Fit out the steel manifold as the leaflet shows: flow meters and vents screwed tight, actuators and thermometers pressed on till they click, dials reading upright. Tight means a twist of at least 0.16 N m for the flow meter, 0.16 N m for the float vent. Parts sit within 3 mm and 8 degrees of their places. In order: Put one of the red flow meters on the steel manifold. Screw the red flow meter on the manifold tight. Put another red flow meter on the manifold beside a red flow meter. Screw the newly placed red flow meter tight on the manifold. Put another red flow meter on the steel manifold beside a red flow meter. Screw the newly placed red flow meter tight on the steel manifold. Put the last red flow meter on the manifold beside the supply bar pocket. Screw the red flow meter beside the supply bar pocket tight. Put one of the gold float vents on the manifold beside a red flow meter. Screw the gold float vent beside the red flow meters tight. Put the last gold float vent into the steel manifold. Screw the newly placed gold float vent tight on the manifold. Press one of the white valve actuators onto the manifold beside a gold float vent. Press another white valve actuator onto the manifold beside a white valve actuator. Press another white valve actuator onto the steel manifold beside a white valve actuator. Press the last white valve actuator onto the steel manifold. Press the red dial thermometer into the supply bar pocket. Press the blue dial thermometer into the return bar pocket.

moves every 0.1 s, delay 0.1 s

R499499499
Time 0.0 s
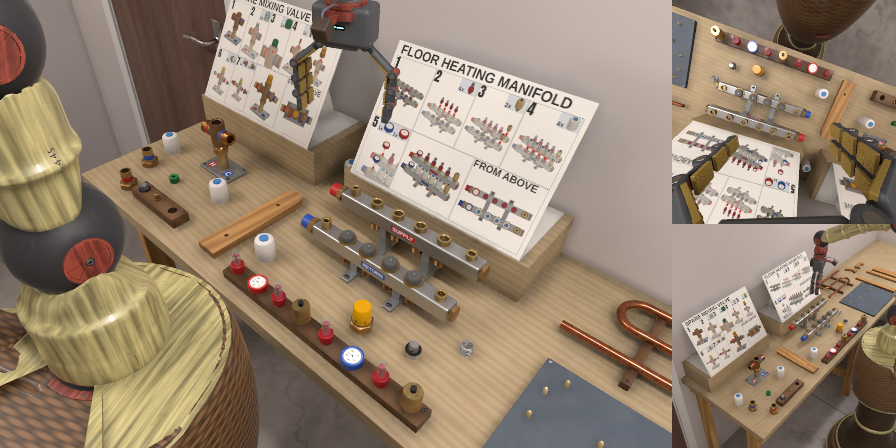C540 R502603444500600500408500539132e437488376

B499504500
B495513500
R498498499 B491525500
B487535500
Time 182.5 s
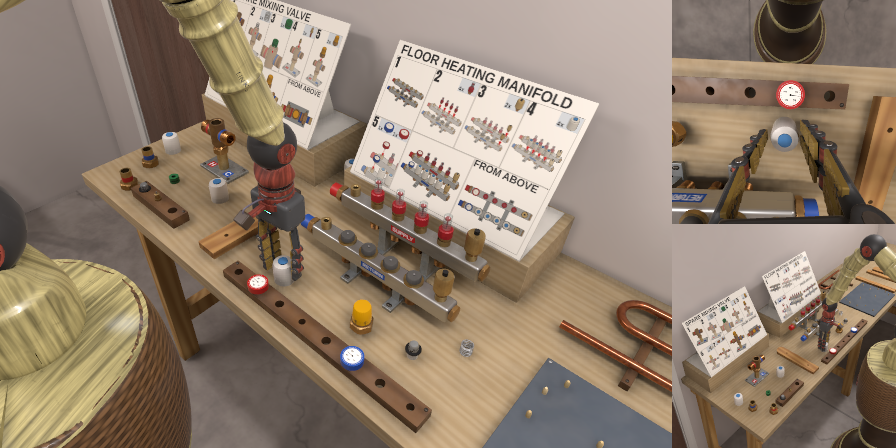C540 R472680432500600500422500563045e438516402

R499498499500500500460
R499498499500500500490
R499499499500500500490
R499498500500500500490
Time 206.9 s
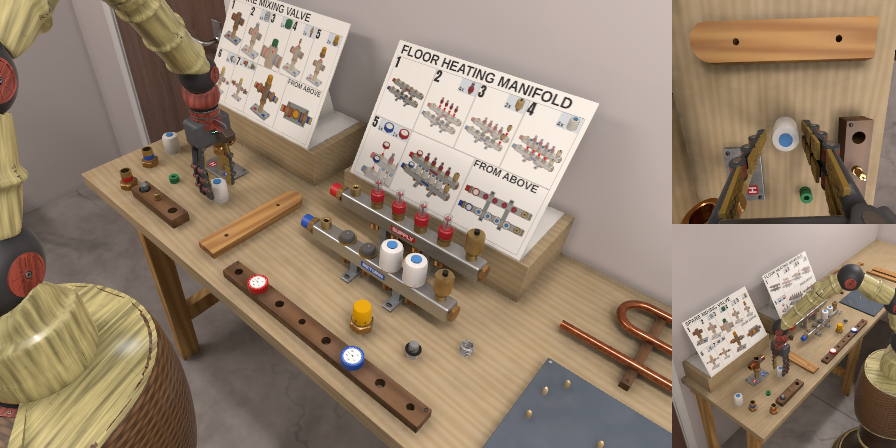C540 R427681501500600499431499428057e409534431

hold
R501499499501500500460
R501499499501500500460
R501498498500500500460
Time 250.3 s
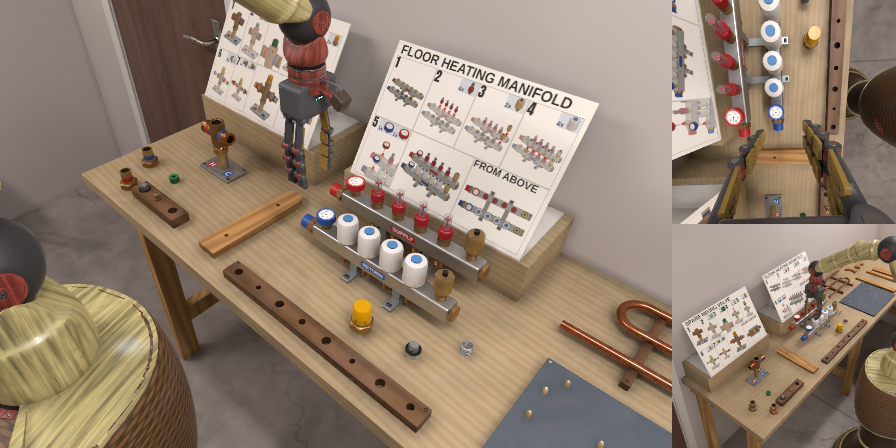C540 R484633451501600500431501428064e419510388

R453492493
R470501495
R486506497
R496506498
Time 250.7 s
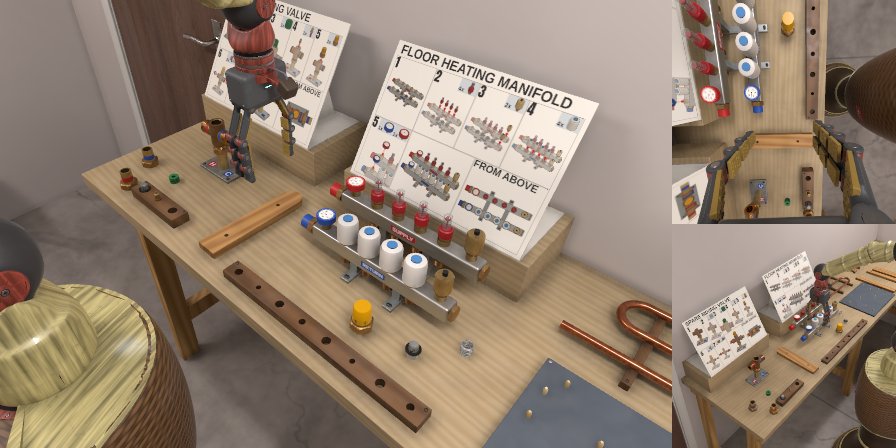C540 R466629449501600500431501428091e407506380

hold
hold
hold
hold
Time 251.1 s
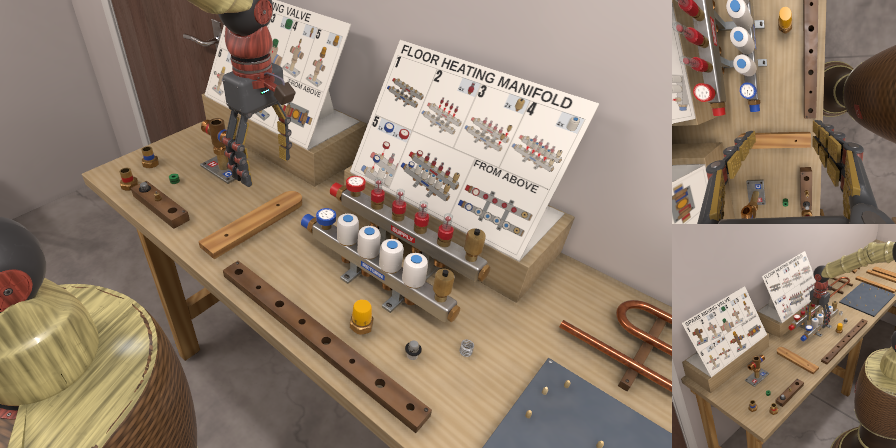C540 R465631449500600500431500428091e407506380

hold
hold
R501499499
hold
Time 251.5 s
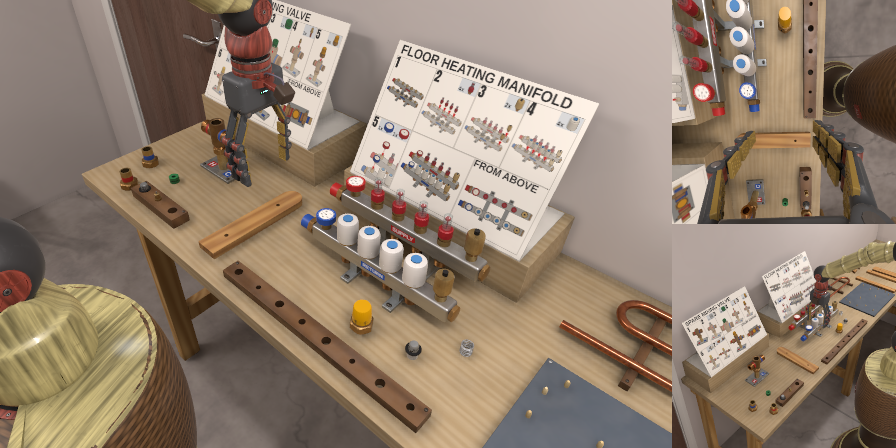C540 R465631449500600500431500428091e407506380

hold
hold
hold
hold
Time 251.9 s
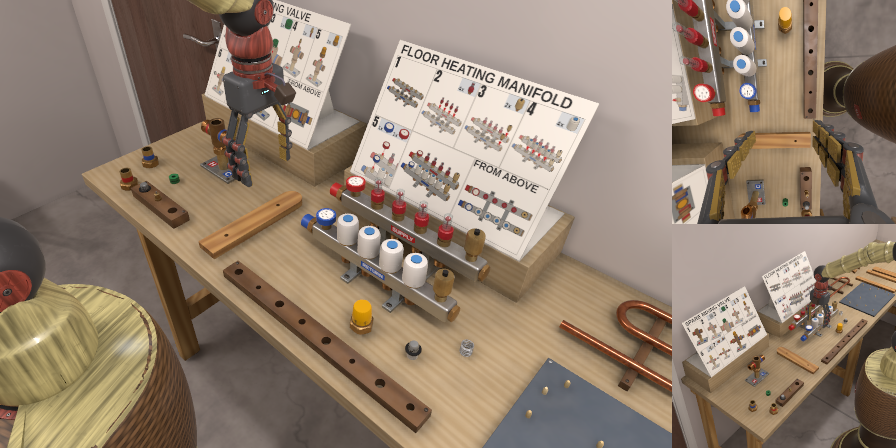C540 R465631449500600500431500428091e407506380

hold
hold
hold
hold
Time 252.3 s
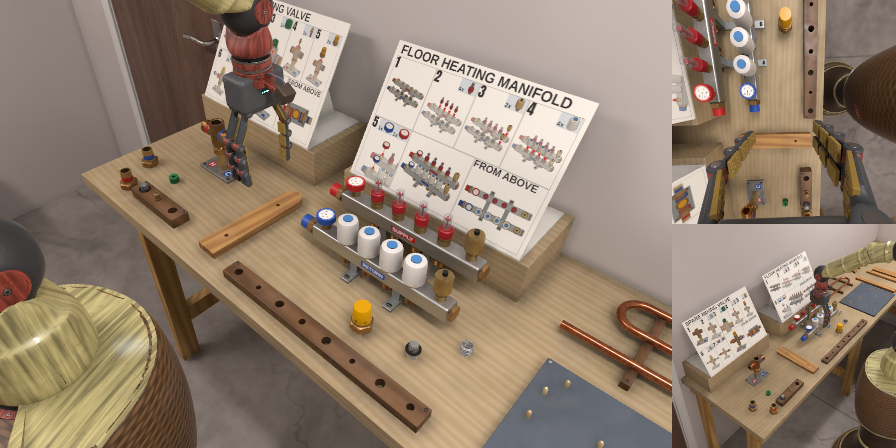C540 R465631449500600500431500428091e407506380

done
